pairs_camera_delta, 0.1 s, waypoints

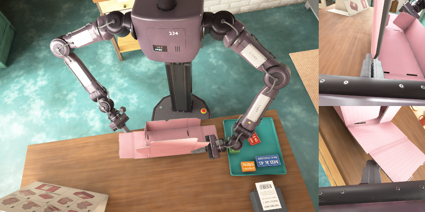R -162 163 1275, 58 80 16, -40 45 -79, 0. L 171 225 1164, -92 25 32, -10 -90 43, 2. Base. Camera 1207, -12 -47 -88

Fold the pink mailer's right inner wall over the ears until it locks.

R: position x=+3 y=-2 z=-8 rotation rx=+0.0 ry=+0.2 rz=-0.1 grip=+40 | L: position x=-5 y=+5 z=+5 rotation rx=+1.6 ry=+3.9 rz=-2.0 grip=-2 | base forward=+0 left=+0 turn_left=+0.0
